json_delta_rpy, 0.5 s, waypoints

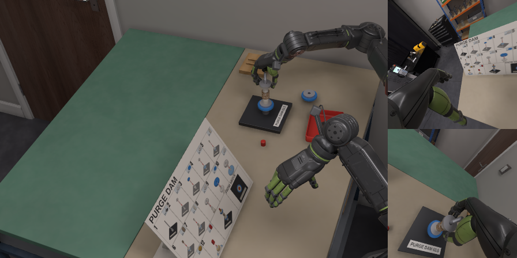R 395 -562 165, 1 0 -100, 71 -71 1, 40, tips 15 18 125, 24 73 126, 6 72 125, -10 42 56, -22 41 51. L 525 75 364, 0 0 -100, -100 0 0, 96, tips 15 12 123, 21 -106 124, 4 -106 125, -13 -107 122, -28 -104 102. Base. Camera 838 887 1459, -8 -71 -70, -97 21 -10

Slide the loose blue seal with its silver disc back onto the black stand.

{"right": {"position": {"x": -5.0, "y": -0.3, "z": 66.2}, "rotation": {"roll": 0.1, "pitch": 0.1, "yaw": 0.2}, "grip": 0.84, "thumb": {"thumb_x": 0.0, "thumb_y": -18.8, "thumb_z": -0.1}, "index": {"index_x": -0.1, "index_y": 22.1, "index_z": -0.1}, "middle": {"middle_x": 0.0, "middle_y": 22.6, "middle_z": 0.0}, "ring": {"ring_x": 0.1, "ring_y": -0.6, "ring_z": 7.4}, "little": {"little_x": 0.4, "little_y": -1.7, "little_z": 6.0}}, "left": {"rotation": {"roll": 0.0, "pitch": -0.1, "yaw": 0.0}}, "base": {"forward": 0.0, "left": -0.2, "turn_left": 0.0}}
